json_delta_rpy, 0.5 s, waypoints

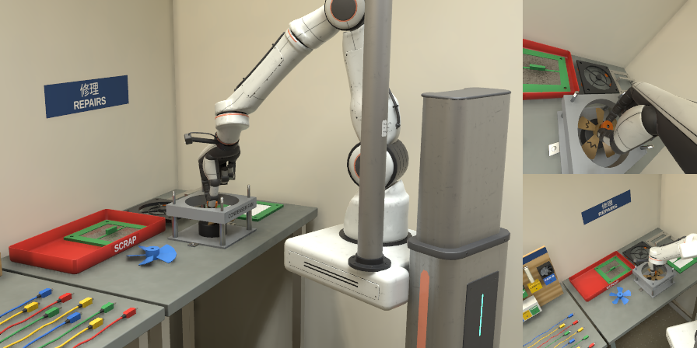R 553 122 100, 0 0 -100, 94 -34 0, 7, tips 29 47 175, 22 88 178, 9 62 90, -14 58 80, -31 59 73. Base. Camera -953 1188 605, 75 -62 -23, -64 -77 0

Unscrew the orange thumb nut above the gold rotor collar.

{"arm": {"position": {"x": 0.2, "y": 1.8, "z": 0.5}, "rotation": {"roll": 0.3, "pitch": -0.4, "yaw": 22.0}, "grip": 0.00, "thumb": {"thumb_x": -3.8, "thumb_y": 50.0, "thumb_z": -25.0}, "index": {"index_x": 10.9, "index_y": -53.5, "index_z": -30.0}, "middle": {"middle_x": 0.0, "middle_y": 1.0, "middle_z": -1.1}, "ring": {"ring_x": -0.7, "ring_y": 3.1, "ring_z": -0.6}, "little": {"little_x": 0.4, "little_y": 0.3, "little_z": -0.6}}, "base": {"forward": 0.2, "left": 0.0, "turn_left": 0.0}}
